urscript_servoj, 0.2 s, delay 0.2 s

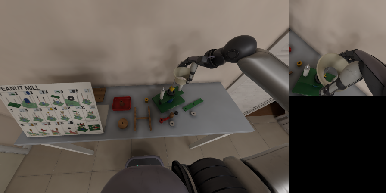R joints 147 77 56 114 -76 -65 38, 461 -210 269, -4 32 -95, 100 9 -1, 81, tips 12 -12 102, 18 92 102, 3 84 105, -10 84 102. Torso joints 761. Base. Head -4 54. Camera 123 -7 574, 59 -4 -81, -7 -100 0
servoj([2.5596, 1.3518, 0.9842, 1.9937, -1.3272, -1.1410, 0.6582])
rq_move(0)
set_thumb([0.012, -0.012, 0.102])
set_index([0.018, 0.092, 0.102])
set_middle([0.003, 0.084, 0.105])
set_ring([-0.010, 0.084, 0.102])
set_torso([0.761])
set_base([0.000, 0.000, 0.0000])
set_head([-0.0663, 0.9419])

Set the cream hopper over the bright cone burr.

servoj([2.5100, 1.2385, 0.9641, 1.9246, -1.3292, -1.0470, 0.6921])
rq_move(27)
set_thumb([0.011, -0.007, 0.103])
set_index([0.017, 0.087, 0.104])
set_middle([0.003, 0.078, 0.105])
